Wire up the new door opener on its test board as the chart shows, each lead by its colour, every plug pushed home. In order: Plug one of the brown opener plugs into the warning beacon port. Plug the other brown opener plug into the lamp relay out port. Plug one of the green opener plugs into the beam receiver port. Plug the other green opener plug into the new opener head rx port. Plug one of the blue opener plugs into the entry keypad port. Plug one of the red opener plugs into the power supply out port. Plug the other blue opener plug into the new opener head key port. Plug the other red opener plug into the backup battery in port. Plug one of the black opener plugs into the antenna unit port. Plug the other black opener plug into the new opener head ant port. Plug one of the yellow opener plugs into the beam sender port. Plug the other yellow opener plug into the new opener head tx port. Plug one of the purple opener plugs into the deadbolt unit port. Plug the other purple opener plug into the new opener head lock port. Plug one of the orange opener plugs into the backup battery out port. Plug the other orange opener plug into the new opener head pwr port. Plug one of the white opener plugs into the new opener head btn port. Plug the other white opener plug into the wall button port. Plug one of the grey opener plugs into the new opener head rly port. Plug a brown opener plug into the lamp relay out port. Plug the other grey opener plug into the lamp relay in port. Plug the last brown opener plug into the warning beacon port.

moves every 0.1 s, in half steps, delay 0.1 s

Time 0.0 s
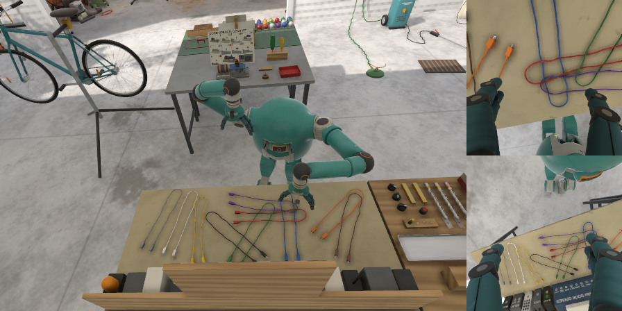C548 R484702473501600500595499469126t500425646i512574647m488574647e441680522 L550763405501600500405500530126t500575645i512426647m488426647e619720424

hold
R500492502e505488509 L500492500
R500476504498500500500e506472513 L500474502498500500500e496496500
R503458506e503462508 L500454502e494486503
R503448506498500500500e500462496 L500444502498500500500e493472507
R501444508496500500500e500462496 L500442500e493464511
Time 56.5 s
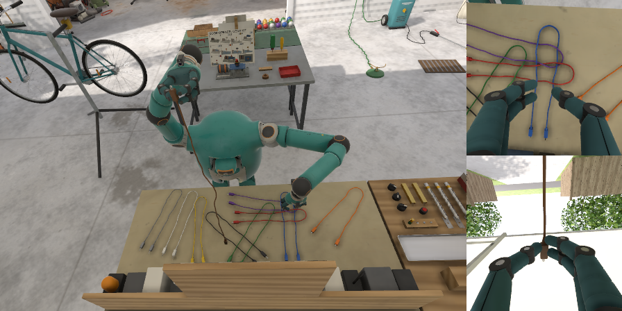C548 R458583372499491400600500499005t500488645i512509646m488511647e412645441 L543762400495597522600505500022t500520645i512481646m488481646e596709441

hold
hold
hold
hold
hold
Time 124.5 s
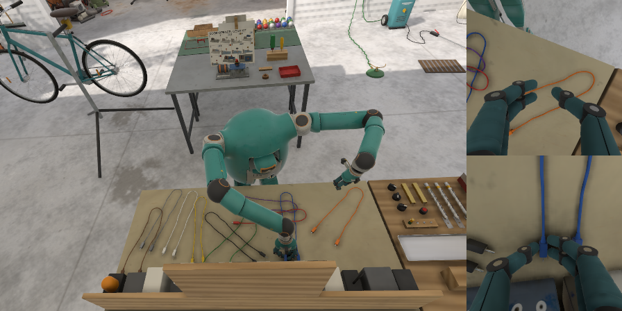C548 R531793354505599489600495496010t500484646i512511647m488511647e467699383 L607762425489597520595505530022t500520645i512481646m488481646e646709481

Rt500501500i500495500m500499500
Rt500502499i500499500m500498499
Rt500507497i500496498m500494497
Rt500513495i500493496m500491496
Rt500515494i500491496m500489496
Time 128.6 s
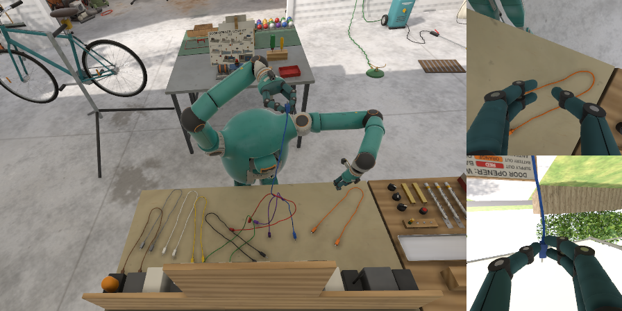C548 R528613399528505404596500528005t500487645i512508646m488510647e451644426 L607762425489597520595505530022t500520645i512481646m488481646e646709481

R501432496490500497500e519494512
R500430500490500497500e524494511
R499428502490500497500e529496508
R499428502488500497500e533496510
R501432498490500497500e532498512
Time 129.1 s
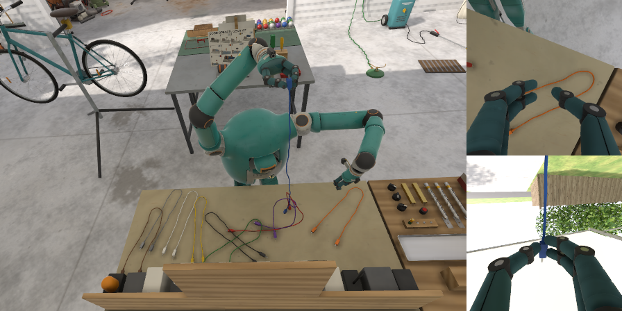C548 R528593399528497404596500528005t500487645i512508646m488510647e458642429 L608762425489597520595505530022t500520645i512481646m488481646e646709481

R501438498490500497500e531496515
R499446502e525496516
R500472500494500498500e515500506
Re504500501
R499500498
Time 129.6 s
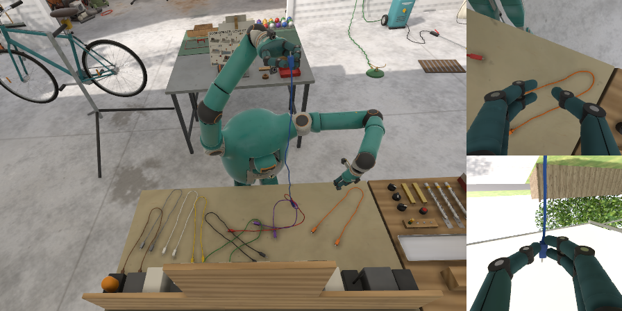C548 R528583398528491404596500528005t500487645i512508646m488510647e464642432 L608762425489597520595505530022t500520645i512481646m488481646e646709481

hold
hold
hold
R502502501
hold
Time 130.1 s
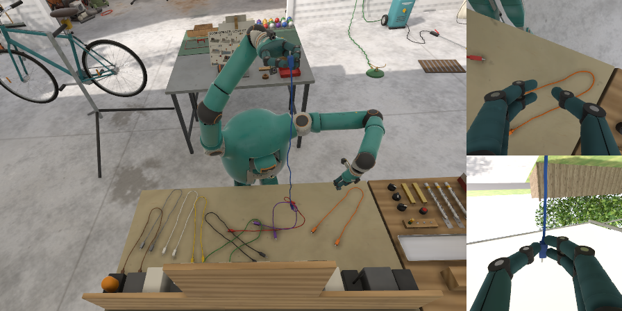C548 R528583398528491404596500528005t500487645i512508646m488510647e464641432 L608762425489597520595505530022t500520645i512481646m488481646e646709481

R502500501
hold
hold
hold
hold
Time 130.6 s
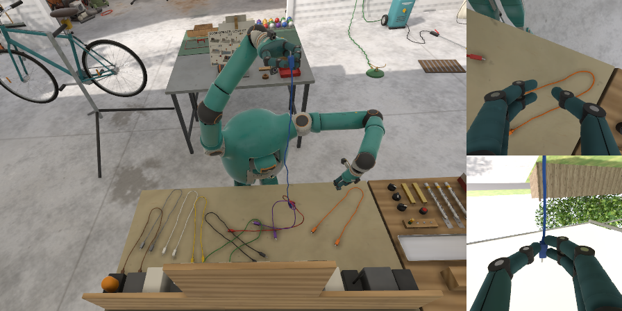C548 R528583398528491404596500528005t500487645i512508646m488510647e464641432 L608762425489597520595505530022t500520645i512481646m488481646e646709481

hold
hold
hold
hold
hold
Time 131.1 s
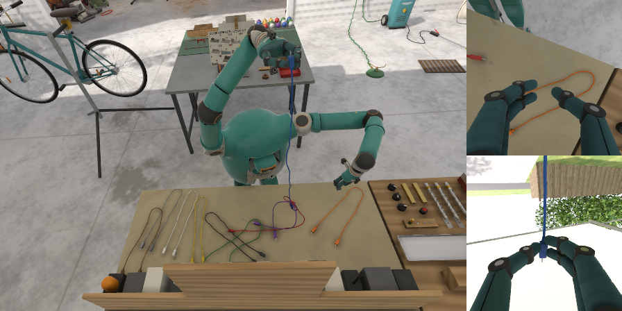C548 R528583399528491404596500528005t500487645i512508646m488510647e464641432 L608762425489597520595505530022t500520645i512481646m488481646e646709481

hold
hold
hold
R494520500506500502500 L477506500496484499500
R485542500510500503500 L452512499492466498500
R480550498512500503500 L434514499491452495500
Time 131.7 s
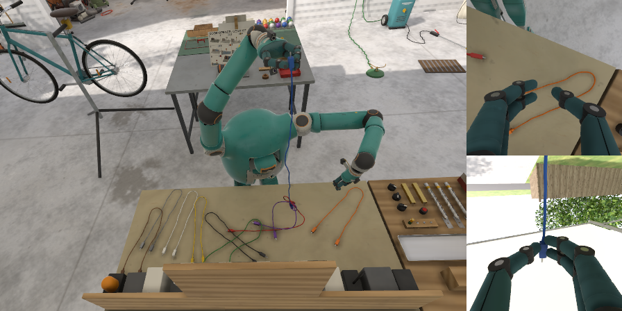C548 R527586399528494404596500528005t500487645i512508646m488510647e462642429 L604763425488598517592505538022t500520645i512481646m488481646e646709481

R482550499512500503500 L423518498491442495500
R484550499512500503500 L417520499490438493500
R484552499512500503500 L415520498490438491500
R484550499512500503500 L416518496492438491500
R484544499512500503500 L416520496492438491500
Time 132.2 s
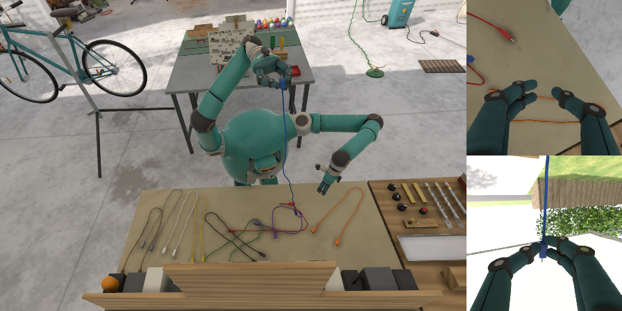C548 R522600399529504404596500529005t500487645i512508646m488510647e456646422 L582768424491600501559504580022t500520645i512481646m488481646e644712469

R490526499 L415522498495438490500e461516405
L415522498495438488500
L416524496497438489500
L418526497499438489500
L432524497499450489500
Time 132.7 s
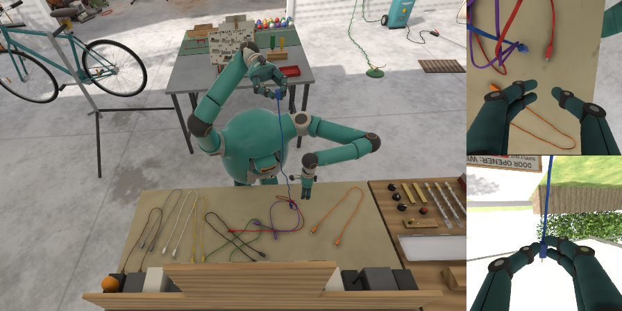C548 R521605398528508404596500529005t500487645i512508646m488510647e455646421 L559774423503600495506505600022t500520645i512481646m488481646e627718440

L451520498498464493500
L475512499499480498500
L493504502500492500500
hold
hold
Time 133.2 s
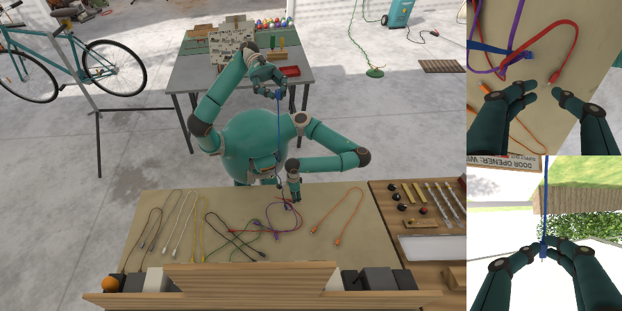C548 R521605399528508404596500529005t500487645i512508646m488510647e455646421 L550778423509600496483506598022t500520645i512481646m488481646e619720432

hold
hold
hold
L500500500
hold
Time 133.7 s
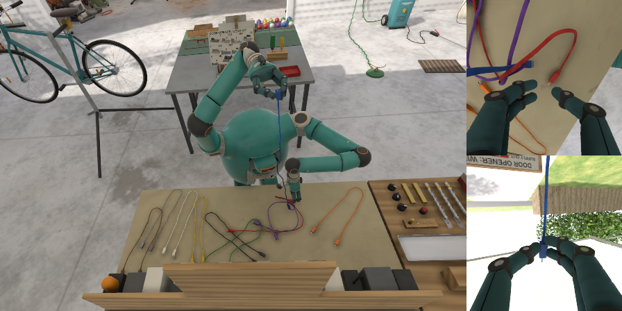C548 R521605398528508404596500529005t500487645i512508646m488510647e455646421 L550778423509600496483506598022t500520645i512481646m488481646e619720432

hold
hold
hold
hold
hold
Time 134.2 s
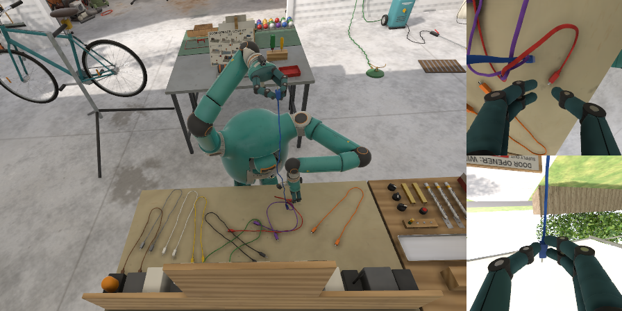C548 R521605398528508404596500529005t500487645i512508646m488510647e455646421 L550778423509600496483506598022t500520645i512481646m488481646e619720432

hold
hold
L495520509501526498500
L492542521501550496500
L491552524501554498500
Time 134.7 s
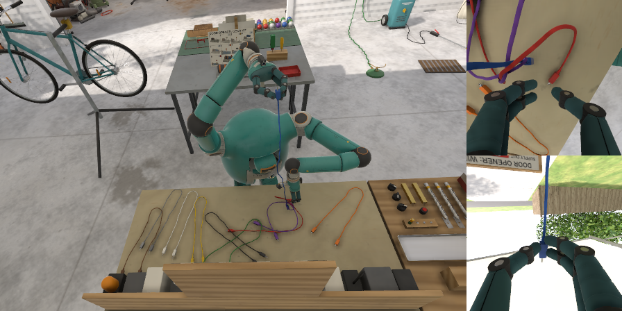C548 R521605399528508404596500529005t500487645i512508646m488510647e455646421 L550779423509599495491506599022t500520645i512481646m488481646e619721432

L491552522501550498500
L494550515501532498500
L496542505
L500524500
hold
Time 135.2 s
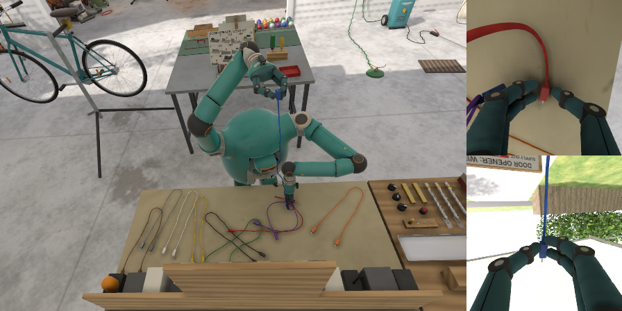C548 R521605399528508404596500529005t500487645i512508646m488510647e455646421 L548793428509599493526505596021t500520645i512481646m488481646e617731432

hold
hold
Lt500501501
R500500500 Lt500498501i500503500m500503500
Lt500497501i500504501m500504501
Lt500496500i500504500m500504500
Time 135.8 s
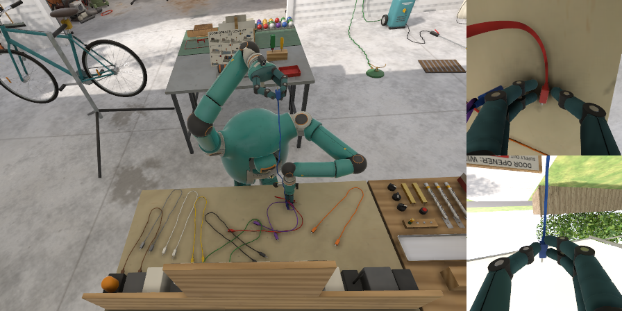C548 R521605399528508404596500529005t500487645i512508646m488510647e455646421 L548793428509599493526504596018t500519645i512483646m488483646e617730432

Lt500496500i500505500m500505500
Lt500495500i500505500m500505500
Li500505500m500505500
Lt500495500i500505500m500505500
Lt500501500i500505500m500501500
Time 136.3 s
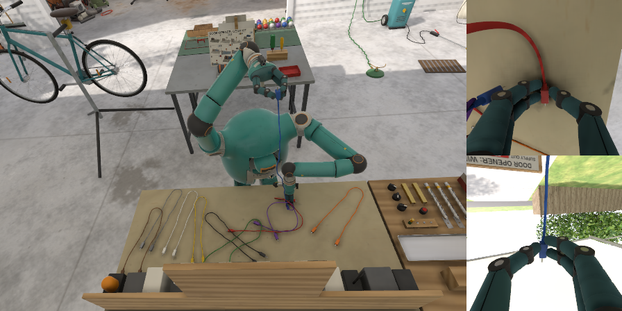C548 R521605399528508404596500529005t500487645i512508646m488510647e455646421 L548793428509599493526504596009t500515646i512490647m488488647e617730432

Li500505500
L501506496t500496499i500502499m500504499
Lt500490497i500505497m500507497
Lt500485495i500508496m500511496
Lt500486494i500509496m500511495
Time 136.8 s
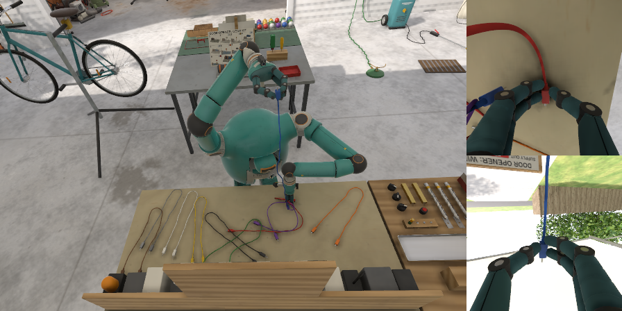C548 R521605399528508404596500529005t500487645i512508646m488510647e455646421 L548793428508599493526504596007t500515645i512492646m488490647e617731432

hold
hold
Lt500487495
R495502496 L503498497t500483493i500511495m500513494
R476512491502500501500 L511482497t500479490i500514493m500516492
